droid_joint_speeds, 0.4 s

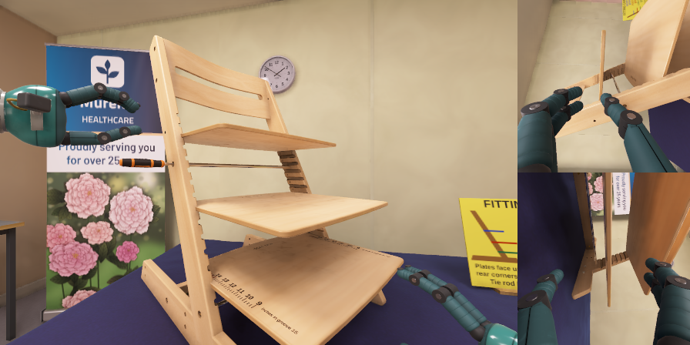R joints 13 49 -27 93 43 15 3, 548 -281 134, 91 42 2, -2 0 100, 118, tips 0 -68 146, 12 67 147, -12 67 147. L joints 103 85 -106 97 55 29 47, 605 218 458, 65 -76 0, 1 1 -100, 24, tips 0 4 152, 12 -38 147, -12 -38 147. Torso joints 484. Base. Head -3 0. Camera 198 -4 374, 100 -5 0, -5 -100 0

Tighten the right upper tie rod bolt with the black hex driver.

[0.16, -0.16, 0.03, -0.04, -0.01, -0.19, -0.06, 0.29, 0.000, 0.014, 0.002, 0.000, -0.032, 0.001, 0.000, -0.036, 0.001, 0.00, 0.00, 0.00, 0.00, 0.00, 0.00, 0.00, 0.81, 0.000, 0.000, 0.000, 0.000, 0.000, 0.000, 0.000, 0.000, 0.000, 0.000, 0.000, 0.000, 0.000, 0.00, 0.00]
